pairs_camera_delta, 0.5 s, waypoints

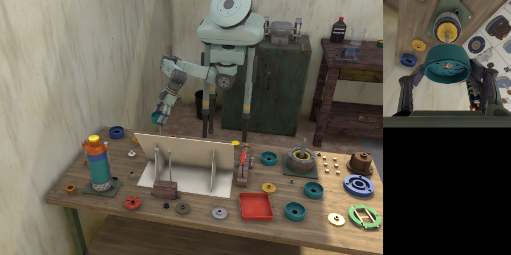R -177 -59 1829, -45 84 31, 38 49 -78, 91. Base. Camera 1142, 0 -85 -53

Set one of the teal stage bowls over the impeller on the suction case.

position x=+1 y=+81 z=+51 grip=-4 | base forward=+0 left=+0 turn_left=+0.0
